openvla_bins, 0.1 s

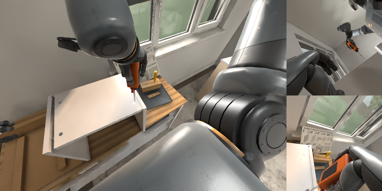R -37 -69 348, 1 57 82, 26 -80 55, 35, tips 10 19 122, 26 69 125, 6 72 126, -14 61 121. L -520 144 394, 71 -9 70, -42 74 53, 49, tips 17 -14 123, 27 -80 125, 6 -80 124, -13 -40 67. Base. Head -33 54. Camera 1519, 0 -59 -80

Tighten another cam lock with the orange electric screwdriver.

127 129 128 130 129 127 55 128 128 128 128 128 128 128 128 128 128 128 128 128 128 128 128 128 128 132 128 128 128 128 128 128 128 128 128 128 128 128 128 128 128 128 128
